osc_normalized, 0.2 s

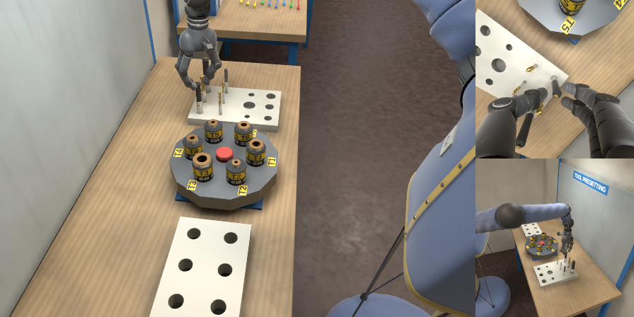R 829 -293 155, 4 4 -100, 70 71 6, 25, tips 0 -25 177, 15 23 178, -15 23 178. Base. Camera 360 629 805, 25 -67 -70, -94 -34 0

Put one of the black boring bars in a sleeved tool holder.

[0.000, -0.004, -0.069, 0.000, 0.000, 0.000, 0.73, 0.000, 0.025, 0.001, 0.000, -0.017, 0.000, 0.000, -0.026, 0.000, 0.000, 0.000, 0.000]
